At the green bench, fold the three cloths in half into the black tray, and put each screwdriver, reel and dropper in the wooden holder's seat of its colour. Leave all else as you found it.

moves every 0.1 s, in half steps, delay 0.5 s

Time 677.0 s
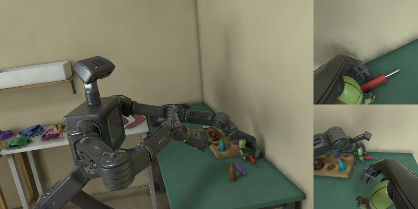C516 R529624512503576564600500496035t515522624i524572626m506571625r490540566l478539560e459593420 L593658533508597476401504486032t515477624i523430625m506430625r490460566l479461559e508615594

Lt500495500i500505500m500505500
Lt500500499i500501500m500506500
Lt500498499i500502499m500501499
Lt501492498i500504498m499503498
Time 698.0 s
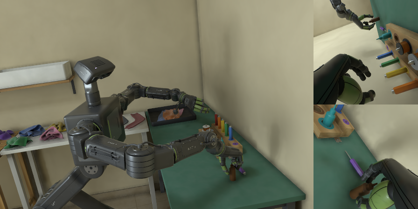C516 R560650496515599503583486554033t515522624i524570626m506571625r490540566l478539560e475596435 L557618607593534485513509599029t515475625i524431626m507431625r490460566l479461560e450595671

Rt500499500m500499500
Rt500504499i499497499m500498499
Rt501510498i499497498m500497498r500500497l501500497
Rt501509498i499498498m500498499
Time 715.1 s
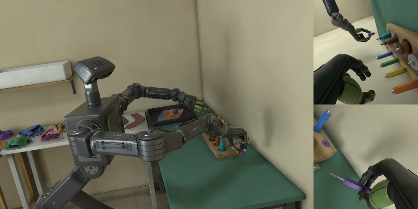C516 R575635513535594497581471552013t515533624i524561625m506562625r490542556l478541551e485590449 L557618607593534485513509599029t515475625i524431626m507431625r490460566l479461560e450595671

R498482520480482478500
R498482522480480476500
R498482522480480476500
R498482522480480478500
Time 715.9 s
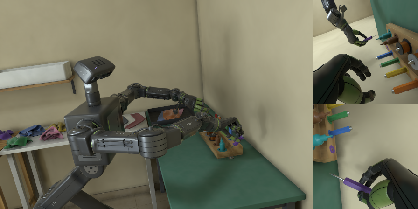C516 R576627522566574487551468580013t515533624i524561625m506562625r490542556l478541551e485589450 L557618607593534485513509599029t515475625i524431626m507431625r490460566l479461560e450595671

R500494534482482476500
R500496536480482476500
R500496536480480476500
R500496536480480478500
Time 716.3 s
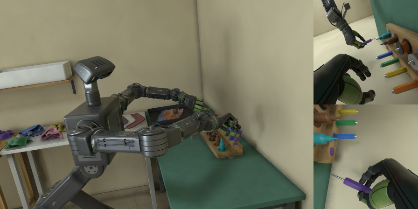C516 R577623528580559487533474591013t515533624i524561625m506562625r490542556l478541551e486589452 L557618607593534485513509599029t515475625i524431626m507431625r490460566l479461560e450595671

R500498540482482480500
R498502546484484482500
R498508548490490488500e512508536
R496510548494494492500
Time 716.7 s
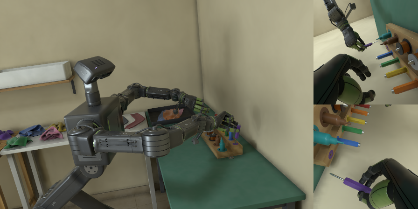C516 R578622536591542492516484597013t515533624i524561625m506562625r490542556l478541551e488591455 L557618607593534485513509599029t515475625i524431626m507431625r490460566l479461560e450595671

R496508538
R496506524
hold
R496498500
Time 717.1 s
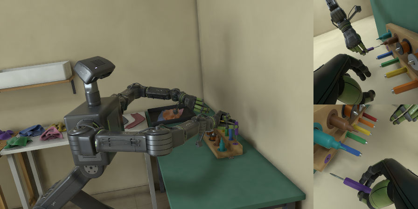C516 R578622546596528499502496600013t515533624i524561625m506562625r490542556l478541551e490593461 L557618607593534485513509599029t515475625i524431626m507431625r490460566l479461560e450595671

hold
hold
R498498500
R498502500
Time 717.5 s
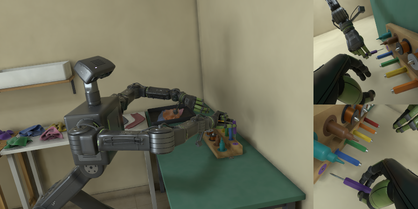C516 R578624554597525500500498600013t515533624i524561625m506562625r490542556l478541551e492595467 L557619607593534485513509599029t515475625i524431626m507431625r490460566l479461560e450595671

R498506500
R498508498t500513496i498493498r500501500l500501500
R498508498
R498510498
R498510498
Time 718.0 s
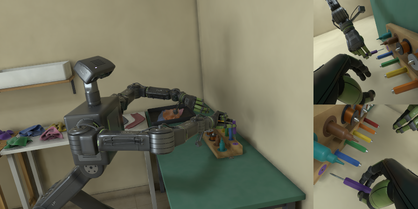C516 R578624554597525500500498600013t515533624i524561625m506562625r490542556l478541551e492595467 L557618607593534485513509599029t515475625i524431626m507431625r490460566l479461560e450595671

R498508498
R498508498
R496508500
R496508500
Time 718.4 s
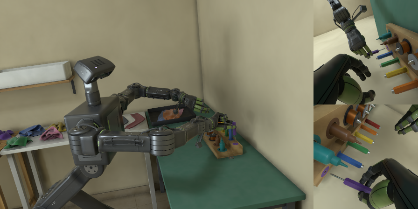C516 R578626554597526500500498600013t515533624i523561625m506562625r490543556l478542551e492597468 L557618607593534485513509599029t515475625i524431626m507431625r490460566l479461560e450595671

R498508498
R498508498
R498508500
R498508500
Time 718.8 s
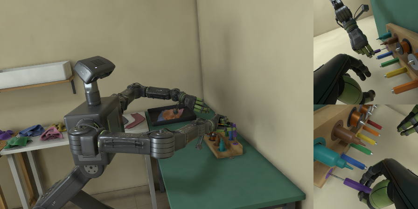C516 R578629554597525500500498600013t515533624i523561625m506562625r490543556l478542551e492600468 L557618607593534485513509599029t515475625i524431626m507431625r490460566l479461560e450595671

R498508498
R498508498
R498510498
R496510498
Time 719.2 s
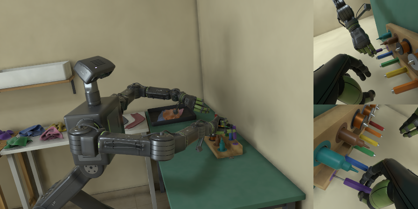C516 R578631554597526500500498600013t515533624i523561625m506562625r490543556l478542551e492602468 L557618607593534485513509599029t515475625i524431626m507431625r490460566l479461560e450595671

R498508498
R498508498
R498508500
R498508500
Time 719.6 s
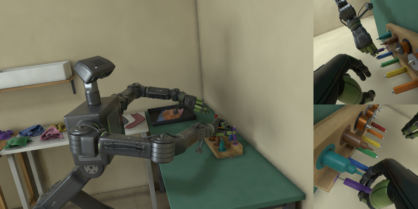C516 R578634554597525500500498600013t515533624i523561625m506562625r490543556l478542551e491604468 L557618607593534485513509599029t515475625i524431626m507431625r490460566l479461560e450595671

R498506498
hold
hold
hold
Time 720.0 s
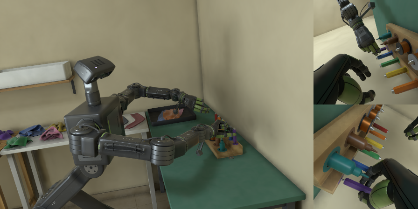C516 R578636554597525500501498600013t515533624i523561625m506562625r490543556l478542551e491607468 L557618607593534485513509599029t515475625i524431626m507431625r490460566l479461560e450595671

Rt501507498i500496499m500497499
Rt500501500i500499500m500499500
Rt500498500i500502500m500502500
Rt500496500i500504500m500504500
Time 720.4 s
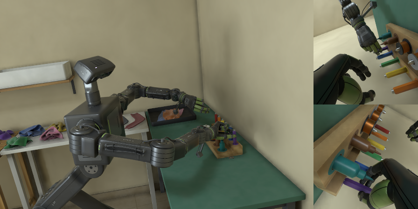C516 R578638554597525500501498600013t515533624i523561625m506562625r490543556l478542551e491609469 L557618607593534485513509599029t515475625i524431626m507431625r490460566l479461560e450595671

Rt500494500i500507500m500507500r500499502l500499501
Rt500494500m500505500r500498503l500499502
Rr501497504l501498505
Rr500499506l501499503
Rl501499505
Rr500500504l501499504
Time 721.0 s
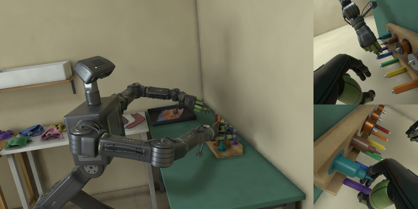C516 R578638554597525500501498600020t515530624i523564625m506565625r490543556l478542551e491609469 L557618607593534485513509599029t515475625i524431626m507431625r490460566l479461560e450595671

hold
Rr500500502
Rl500500501
R496494500
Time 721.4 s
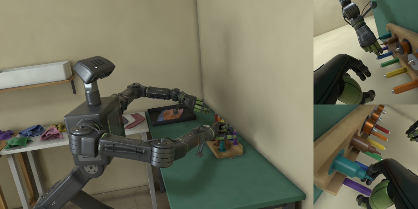C516 R578638554597525500501498600029t514525624i523569626m506569625r490540562l478540555e491608469 L557618607593534485513509599029t515475625i524431626m507431625r490460566l479461560e450595671

R492490500
R486480498
R480466496
R472456496
R462450496
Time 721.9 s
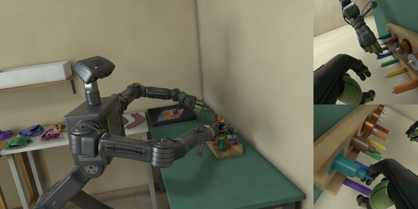C516 R578638554597525500501498600029t514525624i523569626m506569625r490540566l479539559e491608469 L557618607593534485513509599029t515475625i524431626m507431625r490460566l479461560e450595671

R456450492
R454452490e494454472
R454454484500502502500
R452458480502506504500
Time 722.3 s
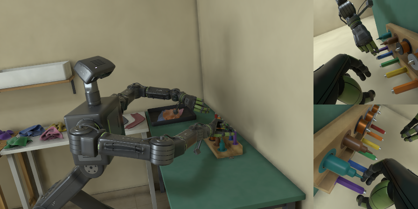C516 R575633554597525500500498600029t514525624i523569626m506569625r490541566l479539560e491605467 L557618607593534485513509599029t515475625i524431626m507431625r490460566l479461560e450595671

R452464476502510508500
R456468472502514512500
R456472470504518514500
R456476466504524516500
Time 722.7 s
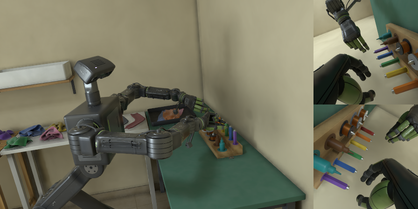C516 R565622552597525500500498600029t514525624i523569626m506569625r490541566l479539560e490596461 L557618607593534485513509599029t515475625i524431626m507431625r490460566l479461560e450595671

R460478466504524518500
R464478470504522516500e492464494
R470484476504518512500e494470498
R480490484502512508500
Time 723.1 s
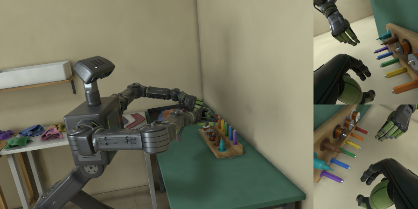C516 R555615547594532493509497600029t514525624i523569626m506569625r490541566l479539560e488587455 L557618607593534485513509599029t515475625i524431626m507431625r490460566l479461560e450595671

R490492490500506506500
hold
hold
hold
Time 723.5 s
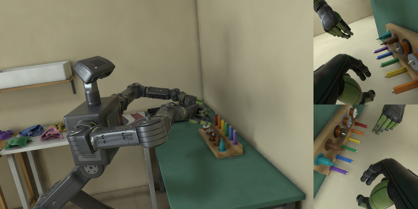C516 R546611539587545478527496596029t514525624i523569626m506569625r490541566l479539560e485579453 L557618607593534485513509599029t515475625i524431626m507431625r490460566l479461560e451595671

L496496504498496500500
L494496512496492502500
R496498498 L490494526492488506500
L486494538486482508500
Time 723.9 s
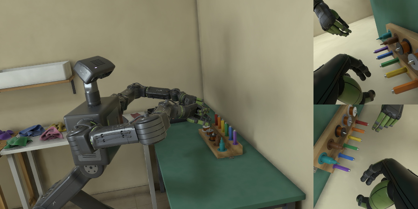C516 R545611538585547476529497596029t514525624i523569626m506569625r490541566l479539560e485578453 L557618607593534485513509599029t515475625i524431626m507431625r490460566l479461560e451595671

L482492548484476508500
L483494554482474508500
L483492556480472510500
L483492556482472510500
